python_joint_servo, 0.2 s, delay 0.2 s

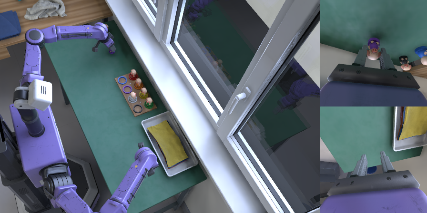R joints 150 61 39 115 83 93 -83, 469 -288 872, 14 2 -99, 99 10 14, 40. L joints 139 74 34 87 -68 -75 51, 560 539 799, 35 14 -93, -35 94 0, 39. Torso joints 554. Base. Camera 167 -734 2410, 28 42 -86, 92 -38 11
right.servo_j([2.623, 1.057, 0.688, 2.000, 1.451, 1.631, -1.441])
right.gripper.move(0.040)
left.servo_j([2.431, 1.284, 0.592, 1.524, -1.179, -1.303, 0.898])
left.gripper.move(0.039)
torso.move(0.554)
base.move(0.000, 0.000, 0.000)

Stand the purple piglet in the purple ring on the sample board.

left.servo_j([2.547, 1.301, 0.585, 1.690, -1.173, -1.417, 1.026])
left.gripper.move(0.035)
